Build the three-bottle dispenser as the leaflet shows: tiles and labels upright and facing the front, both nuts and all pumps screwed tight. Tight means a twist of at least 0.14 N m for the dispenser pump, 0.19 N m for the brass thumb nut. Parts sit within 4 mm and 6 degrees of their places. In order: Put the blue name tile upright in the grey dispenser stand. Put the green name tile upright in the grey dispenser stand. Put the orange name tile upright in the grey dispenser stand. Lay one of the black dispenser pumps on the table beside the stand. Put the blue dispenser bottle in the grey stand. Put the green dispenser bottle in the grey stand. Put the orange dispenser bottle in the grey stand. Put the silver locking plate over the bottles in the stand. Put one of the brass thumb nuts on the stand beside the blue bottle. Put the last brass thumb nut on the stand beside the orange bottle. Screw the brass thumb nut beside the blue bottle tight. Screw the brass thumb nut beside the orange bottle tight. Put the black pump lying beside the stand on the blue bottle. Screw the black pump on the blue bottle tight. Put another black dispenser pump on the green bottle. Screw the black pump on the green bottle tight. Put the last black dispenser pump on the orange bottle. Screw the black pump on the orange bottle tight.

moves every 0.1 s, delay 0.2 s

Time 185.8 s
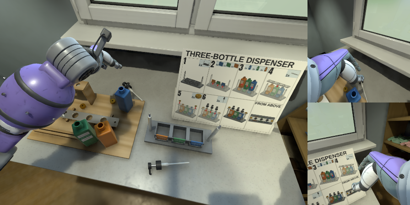C554 R621582312457578547573500568031t515515624i515578625m506543574r490540566e587597234 L471582353547577543568500426007t515469624i516437626m506456574r490460566e412577270 E503554

Le537527490
L500502499500498500500t500506500i500495500e531520492
L501504498500494500500t500511500i500489500e520511496
L501507496500488501500t500511500
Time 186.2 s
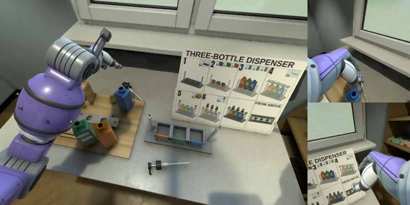C554 R621582311457578546573500568031t515515624i515578625m506543574r490540566e587597234 L471582352547577543568499426007t515469624i516437626m506456574r490460566e426589266 E503554

L502510494499483501500
L503513492498477501500
L504516490498472501500
L505518489499469501500
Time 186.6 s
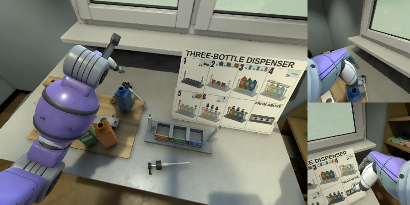C554 R621582312457578546573500568031t515515624i515578625m506543574r490540566e587597234 L471585351537578550581499441024t515480624i516427626m506456574r490460566e435594265 E503554

L505519489498468501500e536504503
L505517490498471501500
L504514493499475501500e535501501
L503512495499480501500e535502496
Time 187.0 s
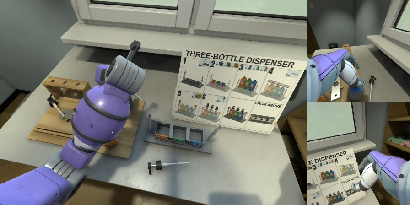C554 R621582312457578546573500568031t515515624i515578625m506543574r490540566e587597234 L471593346512580559598499482024t515481624i516426626m506456574r490460566e449597265 E503554

L502508496499487501500e528501495
L501504497499493500500e516500496
L500502499
hold
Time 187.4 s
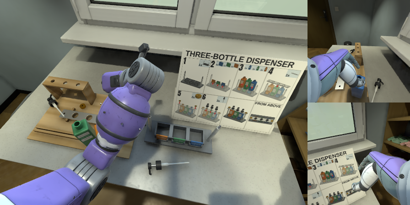C554 R621582312457578546573500568031t515515624i515578625m506543574r490540566e586597234 L472597344496581559600500507024t515481624i516426626m506456574r490460566e462597265 E503554

hold
hold
L500503500
L500506500
L500511500
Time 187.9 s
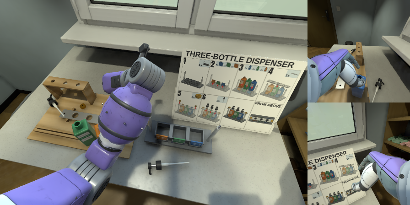C554 R621582312457578546573500568031t515515624i515578625m506543574r490540566e586597234 L472597344496581559600500508024t515481624i516426626m506456574r490460566e464597264 E503554

L501515499500500501500
L501517499500501501500
L501516500
L500513500
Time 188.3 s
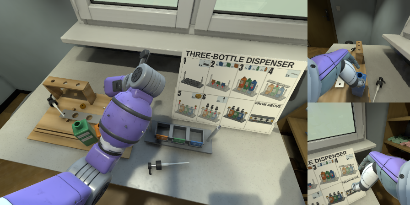C554 R621582312457578546573500568031t515515624i515578625m506543574r490540566e586597234 L472602344495581559600500508024t515481624i516426626m506456574r490460566e464598262 E503554

L500508500
L500504500
hold
hold
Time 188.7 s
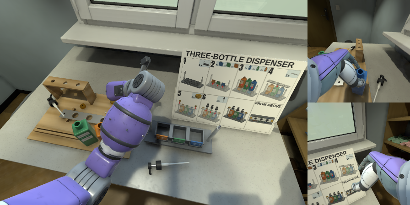C554 R621582312457578546573500568031t515515624i515578625m506543574r490540566e586597234 L472607344495581559600500507024t515481624i516426626m506456574r490460566e463599260 E503554

hold
Lt500494500i500506500
hold
Lt500494500i500506500
Lt500495500i500507500
Lt500496500i500506500
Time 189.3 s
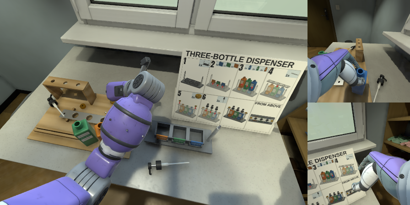C554 R621582312457578546573500568031t515515624i515578625m506543574r490540566e586597234 L472607344496581559600500507017t515476625i516431626m506456574r490460566e463599259 E503554

Lt500496500i500507500
Lt499495500i500507500
Lt500497499i500505498
Lt500493498i501508497m500500498r500500499
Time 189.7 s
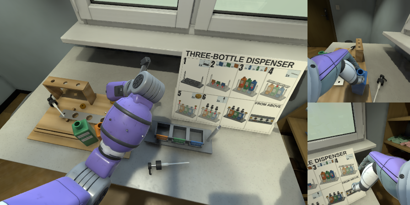C554 R621582312457578546573500568031t515515624i515578625m506543574r490540566e586597234 L472607344496581559600500507010t515472625i515437626m506456574r490460566e463599260 E503554

Lt501488496i502512495m500500497r500500497
Lm500500497
Lt501487496i502512496m500500497r500500497
Lt501487497m500500497r500500497
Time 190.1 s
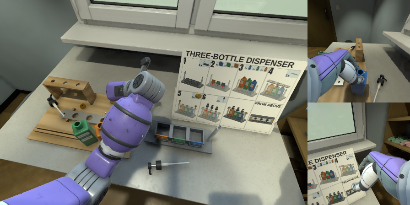C554 R621582312457578546573500568031t515515624i515578625m506543574r490540566e586597234 L472607344496581559600500507009t515471624i515439625m506456572r490460564e463599259 E503554

Lt501488497m500500497
Lm500500497r500500497
L500498500
L500494500m500500497r500499497
L501489499500501500500
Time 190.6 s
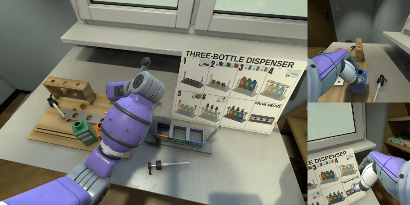C554 R621582312457578546573500568031t515515624i515578625m506543574r490540566e586597234 L472607344496581559600500507009t515471624i515439625m507456568r490460560e463599259 E503554

L503485498500503500500m500500497
L505484497500507500500r500499499
L508485495500511500500e491501500
L511488494500514500500
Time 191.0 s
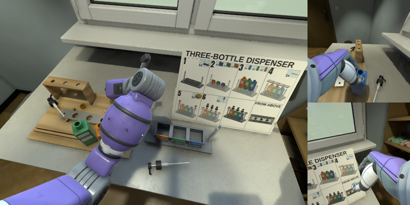C554 R621582312457578546573500568031t515515624i515578625m506543574r490540566e586597234 L473603344497581559600500505009t515471624i515439625m507456565r490459557e464599260 E503554

L513492493500517500500m500499499r500499499
L515494492500519500500
L515495491500519500500
L515494492500519500500
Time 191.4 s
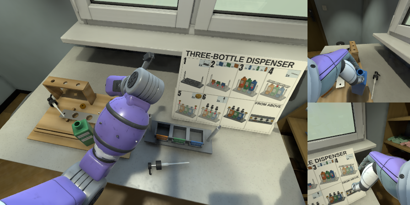C554 R621582312457578546573500568031t515515624i515578625m506543574r490540566e587597234 L478598341508581558599500485009t515471624i515439625m507456563r490458556e460600259 E503554

L515495492500519500500e484502495
L515495492500519500500
L515495492500519500500
L515495493500519499500
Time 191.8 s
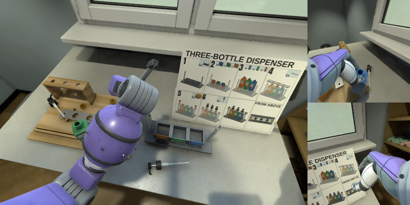C554 R621582312457578546573500568031t515515624i515578625m506543574r490540566e586597234 L485596337524581553591501458009t515471624i515439625m507455563r490457556e454601256 E503554

L515496493500519499500
L515496492500519500500
L515497492500519500500e485498501
L516498493500519500500e484497502
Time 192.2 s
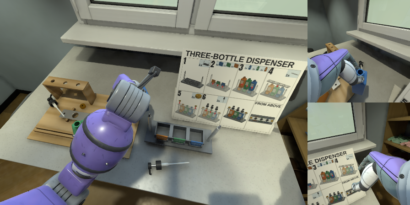C554 R621582312457578546573500568031t515515624i515578625m506543574r490540566e587597234 L492594334538581545575501434009t515471624i515439625m507455563r490457556e449601254 E503554

L516499493500519500500e486497501
L516499493500519499500e487497501
L516500492500519499500e487497502
L516500493500519500500e488496504
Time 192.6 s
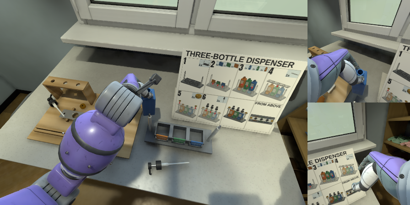C554 R621582312457578547573500568031t515515624i515578625m506543574r490540566e587597234 L499593330548581533554501416009t515471624i515439625m507455563r490457556e443600254 E503554

L517500493500520500500e488495506
L517500493500519500500e490495507
L516500493499519500500e491494508
L517500493499519500500e492494510
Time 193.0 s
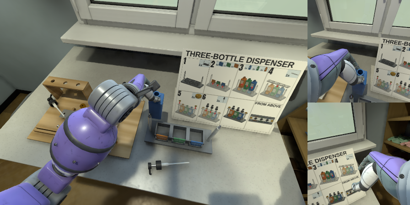C554 R621582312457578546573500568031t515515624i515578625m506543574r490540566e587597234 L507593327556581517528501404009t515471624i515439625m507455563r490457556e438599256 E503554

L517499493500519499500e492494511
L517500493500519499500
L518499493500519500500
L517500493500519500500
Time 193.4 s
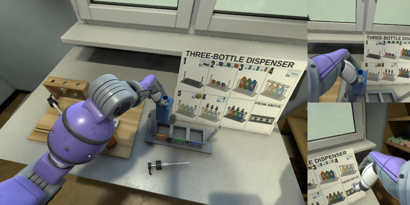C554 R621582311457578546573500568031t515515624i515578625m506543574r490540566e586597234 L514593323558581501501501400009t515471624i515439625m507455563r490457556e435596260 E503554

L518500493500519500500
L517500493500519500500
L517499493499519499500
L518499493499519499500
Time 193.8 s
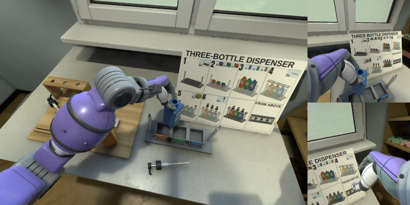C554 R621582311457578546573500568031t515515624i515578625m506543574r490540566e587597234 L522593319556581485473501404009t515471624i515439625m507455563r490457556e434593266 E503554

L518500493500519500500
L518500493500519500500
L519500492500519500500
L519500492500519500500
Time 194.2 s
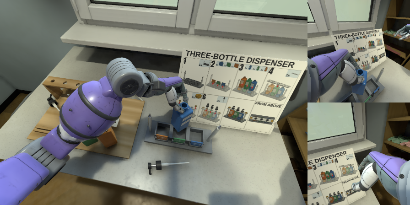C554 R621582311457578546573500568031t515515624i515578625m506543574r490540566e587597234 L529593315550581469447500415009t515471624i515439625m507455563r490457556e437590273 E503554

L519499492500519500500
L518499493500519500500
L518500493500518500500
L518500492500517500500
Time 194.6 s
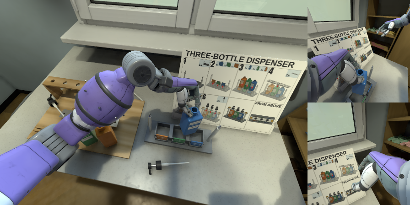C554 R621582311457578546573500568031t515515624i515578625m506543574r490540566e587597234 L537593312539581457425500433009t515471624i515439625m507455563r490457556e443586280 E503554

L515500494500515499500
L512500495500512500500
L508500497500508500500
L504499498500504500500t501487497i502511497
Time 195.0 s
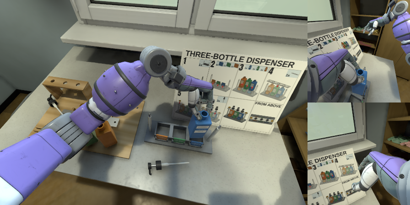C554 R621582311457578546573500568031t515515624i515578625m506543574r490540566e587597234 L544593308527581448411500454009t515471624i515439625m507455563r490457556e451583285 E503554

L501500499
hold
hold
L501501500500502500500
